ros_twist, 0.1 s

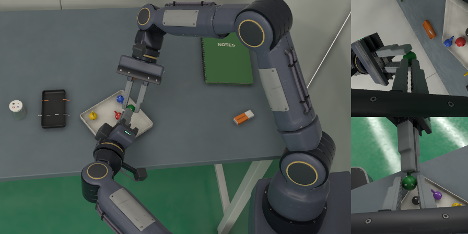R 453 -413 143, 31 70 -64, 93 -35 7, 22. L 467 -385 149, -34 -90 -26, 56 3 -83, 5. Camera 506 208 1091, -14 -52 -84, -99 13 9

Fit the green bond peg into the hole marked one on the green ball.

right_twist: {linear: {x: 0.000, y: 0.000, z: 0.000}, angular: {x: 0.00, y: 0.00, z: 0.00}}
right_gripper: {position: 0.000}
left_twist: {linear: {x: 0.019, y: 0.034, z: 0.007}, angular: {x: 0.00, y: 0.00, z: 0.00}}
left_gripper: {position: 0.000}
